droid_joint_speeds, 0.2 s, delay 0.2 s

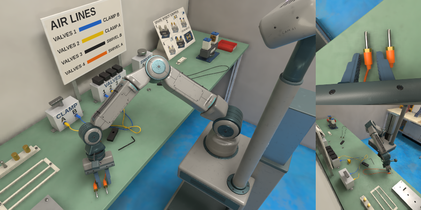R joints -12 55 59 91 -28 56 -75, 369 463 17, -31 20 -93, 55 84 0, 28. Torso joints 455. Base. Camera -53 691 810, 43 -61 -66, -82 -57 0

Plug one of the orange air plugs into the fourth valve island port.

[-0.01, 0.01, 0.01, -0.02, 0.00, 0.04, -0.04, 1.00, 0.000, 0.000, 0.000, 0.00]
